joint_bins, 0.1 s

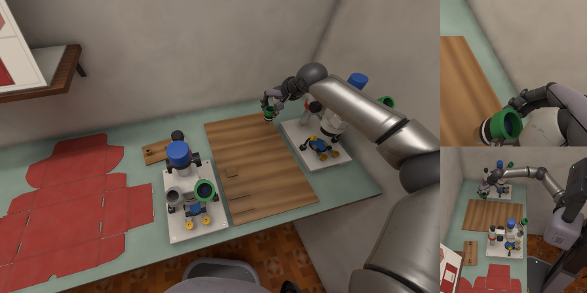R joints 95 45 88 83 -92 -57 5, 610 -126 145, -1 -5 -100, 83 55 -3, 30, tips 12 17 104, 21 59 106, 4 59 105, -8 36 46. Torso joints 725. Base. Camera 124 4 588, 59 5 -81, 8 -100 0

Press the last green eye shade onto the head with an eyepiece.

130 131 133 136 133 121 119 45 128 128 128 128 128 128 128 128 128 128 128 128 129 128 128 128
